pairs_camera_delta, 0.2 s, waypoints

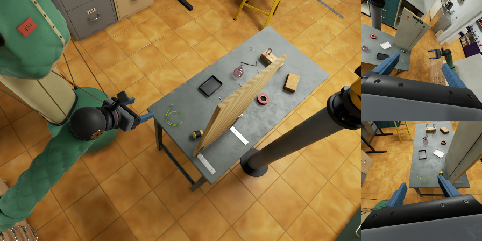R -138 -43 740, 50 -24 83, 77 57 -29, 80. L -65 -608 593, 25 95 17, -74 30 -60, 110. Camera 1022, 7 -39 -92

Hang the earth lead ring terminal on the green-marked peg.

R: position x=+11 y=+0 z=+52 rotation rx=+0.3 ry=-2.5 rz=-2.2 grip=-14 | L: position x=+0 y=+0 z=+0 rotation rx=-0.1 ry=+0.1 rz=+0.0
